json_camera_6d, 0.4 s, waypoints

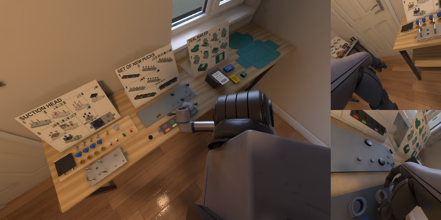R 145 16 930, 20 44 88, 25 -89 39, 13, tips 15 27 108, 23 66 110, 5 44 74, -11 40 66, -27 38 59. L -233 591 463, 0 45 89, 97 22 -11, 96, tips 15 12 123, 26 -105 124, 5 -106 125, -16 -106 122, -40 -102 103. Base. Camera 865, 0 -45 -89
{"right": {"position": [0.145, 0.016, 0.930], "rotation": [-0.947, -0.139, 0.290, 0.248, -0.889, 0.385], "gripper": 0.013, "thumb": [0.015, 0.027, 0.108], "index": [0.023, 0.066, 0.110], "middle": [0.005, 0.044, 0.074], "ring": [-0.011, 0.040, 0.066], "little": [-0.027, 0.038, 0.059]}, "left": {"position": [-0.233, 0.591, 0.463], "rotation": [0.250, -0.866, 0.432, 0.968, 0.224, -0.112], "gripper": 0.096, "thumb": [0.015, 0.012, 0.123], "index": [0.026, -0.105, 0.124], "middle": [0.005, -0.106, 0.125], "ring": [-0.016, -0.106, 0.122], "little": [-0.040, -0.102, 0.103]}, "base": [0.000, 0.000, 0.000]}

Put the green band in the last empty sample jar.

{"right": {"position": [0.145, 0.008, 0.913], "rotation": [-0.947, -0.139, 0.290, 0.248, -0.889, 0.385], "gripper": 0.013, "thumb": [0.015, 0.027, 0.108], "index": [0.022, 0.066, 0.110], "middle": [0.005, 0.044, 0.074], "ring": [-0.011, 0.040, 0.066], "little": [-0.027, 0.038, 0.059]}, "left": {"position": [-0.233, 0.591, 0.463], "rotation": [0.250, -0.866, 0.432, 0.968, 0.224, -0.112], "gripper": 0.096, "thumb": [0.015, 0.012, 0.123], "index": [0.026, -0.105, 0.124], "middle": [0.005, -0.106, 0.125], "ring": [-0.016, -0.106, 0.122], "little": [-0.040, -0.102, 0.103]}, "base": [0.000, 0.000, 0.000]}
